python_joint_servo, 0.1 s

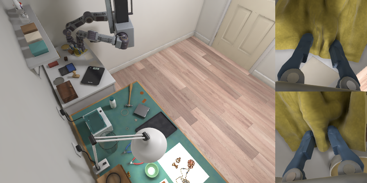R joints 106 -7 -11 45 -35 -59 -97, 526 -153 76, -6 7 -100, 75 66 0, 17. L joints 108 -12 55 67 47 -22 -51, 451 -63 77, 17 -19 -97, -75 -67 0, 25. Torso joints 486. Base. Camera 214 1382 1182, -15 -57 -81, -97 26 -1
right.servo_j([1.846, -0.120, -0.197, 0.793, -0.618, -1.037, -1.701])
right.gripper.move(0.017)
left.servo_j([1.882, -0.212, 0.966, 1.164, 0.823, -0.385, -0.886])
left.gripper.move(0.025)
torso.move(0.486)
base.move(0.000, 0.000, 0.000)

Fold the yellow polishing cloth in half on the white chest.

right.servo_j([1.844, -0.126, -0.204, 0.811, -0.620, -1.019, -1.701])
right.gripper.move(0.010)
left.servo_j([1.872, -0.211, 0.963, 1.168, 0.819, -0.377, -0.884])
left.gripper.move(0.017)
torso.move(0.485)
